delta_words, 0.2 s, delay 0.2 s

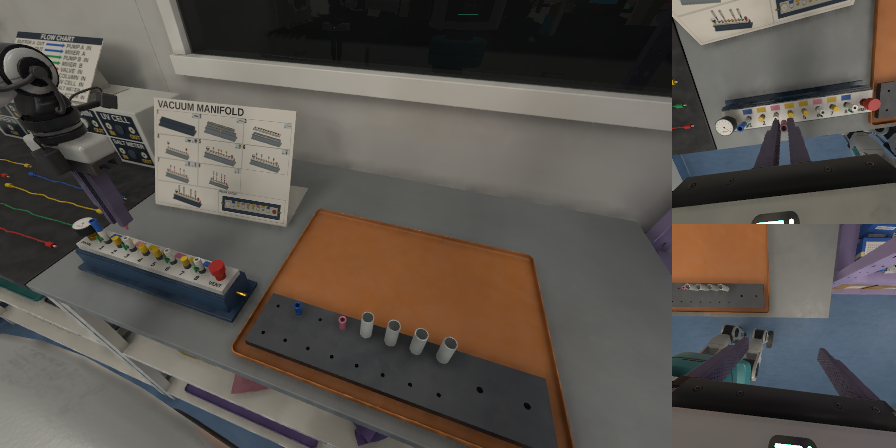R 389 130 -15, 0 100 0, 89 0 -45, 128. L -422 361 421, 1 100 -1, 95 -1 -32, 14. Base. Head 27 42. Camera 534, 0 67 74, 100 0 0

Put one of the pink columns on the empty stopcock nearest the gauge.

R right 0 L left 20 down 19 away 3 tipaway 0 close 14 B500500500 E501500
